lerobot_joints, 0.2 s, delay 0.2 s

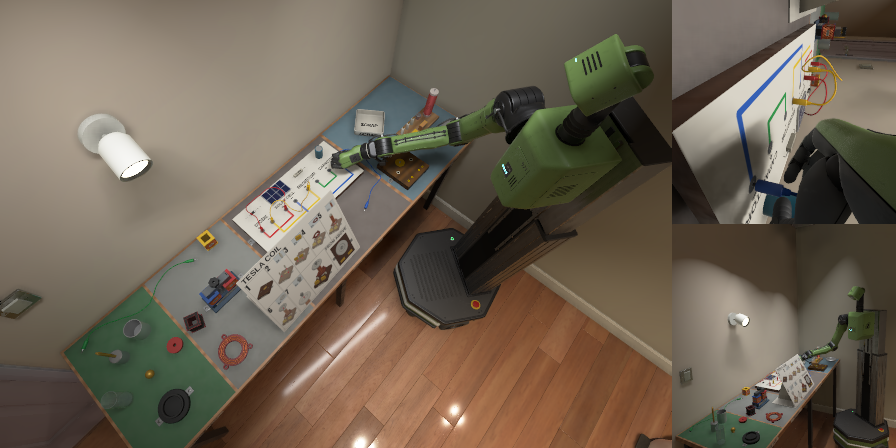R joints -4 30 88 -23 -36, 537 -426 55, 49 -69 -53, 82 57 0, 9, tips 17 30 106, 18 64 108, 6 44 69, -10 40 62. Torso joints 722. Base. Camera 702 442 1238, -9 -43 -90, -98 18 1
{"j1.pos": -3.5, "j2.pos": 29.6, "j3.pos": 88.1, "j4.pos": -23.1, "j5.pos": -36.3, "grip.pos": 9, "thumb_x.pos": 17.1, "thumb_y.pos": 30.0, "thumb_z.pos": 106.2, "index_x.pos": 17.7, "index_y.pos": 63.6, "index_z.pos": 108.1, "middle_x.pos": 6.3, "middle_y.pos": 44.3, "middle_z.pos": 69.0, "ring_x.pos": -9.8, "ring_y.pos": 40.3, "ring_z.pos": 62.4, "t1.pos": 722.3, "forward.pos": 0.0, "left.pos": 0.0, "turn_left.pos": 0.0}

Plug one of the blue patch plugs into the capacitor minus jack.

{"j1.pos": -3.4, "j2.pos": 29.6, "j3.pos": 87.9, "j4.pos": -23.0, "j5.pos": -36.3, "grip.pos": 3, "thumb_x.pos": 17.1, "thumb_y.pos": 34.5, "thumb_z.pos": 106.2, "index_x.pos": 17.7, "index_y.pos": 58.8, "index_z.pos": 108.1, "middle_x.pos": 6.3, "middle_y.pos": 43.6, "middle_z.pos": 74.1, "ring_x.pos": -10.0, "ring_y.pos": 40.4, "ring_z.pos": 66.5, "t1.pos": 722.3, "forward.pos": 0.0, "left.pos": 0.0, "turn_left.pos": 0.0}
